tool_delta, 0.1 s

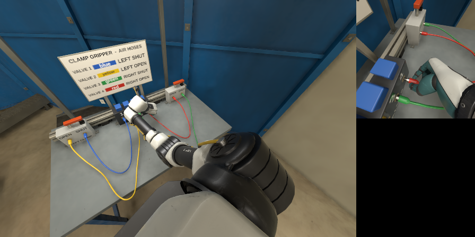R -211 622 605, -45 83 32, 83 26 49, 4, tips 17 32 125, 16 58 126, 7 45 63, -10 43 56, -22 41 51. Base. Head -48 49. Camera 688, 0 76 65, 100 0 0

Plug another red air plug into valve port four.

R502500500500500500496t502509497i501490497m500500500r500499499l500500500 B500500500
